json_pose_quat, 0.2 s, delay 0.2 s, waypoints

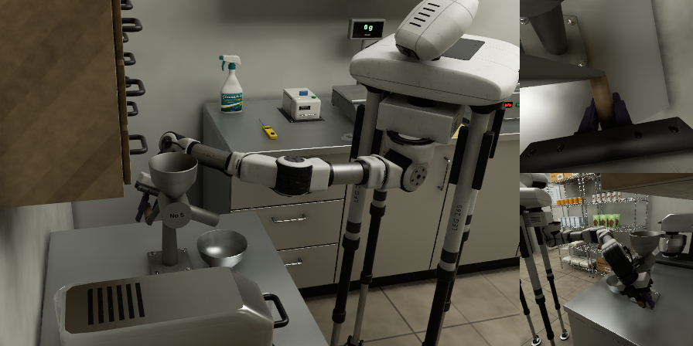R 646 -599 77, 49 -11 -86, 63 -64 44, 23. Camera 1674 293 884, -80 -42 -44, -48 87 5
{"arm": {"position": [0.646, -0.599, 0.077], "rotation": [0.157, 0.880, 0.396, 0.209], "gripper": 0.023}}

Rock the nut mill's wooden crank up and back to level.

{"arm": {"position": [0.650, -0.604, 0.083], "rotation": [0.157, 0.880, 0.397, 0.210], "gripper": 0.000}}
